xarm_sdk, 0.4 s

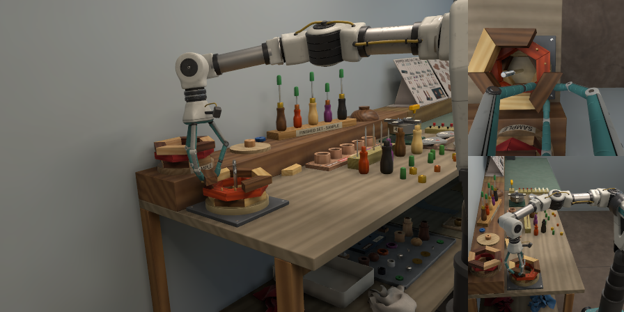R 683 29 109, -7 3 -100, 61 79 -2, 38, tips 0 -30 199, 21 12 199, -19 12 198. Base. Camera -88 833 403, 62 -75 -22, -78 -62 -7
arm.set_servo_cartesian([682.6, 29.1, 109.1, -179.0, -4.0, 142.1])
arm.set_gripper_position(185)
arm.move_thumb(0.0, -30.2, 199.2)
arm.move_index(20.6, 12.2, 198.6)
arm.move_middle(-18.6, 12.1, 198.4)
base.move(0.0, 0.0, 0.0)

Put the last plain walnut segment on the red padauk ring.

arm.set_servo_cartesian([682.7, 27.7, 88.1, -179.0, -3.9, 142.2])
arm.set_gripper_position(113)
arm.move_thumb(0.0, -20.7, 197.5)
arm.move_index(20.3, 7.4, 197.7)
arm.move_middle(-17.5, 5.0, 197.4)
base.move(0.1, 0.1, 0.0)
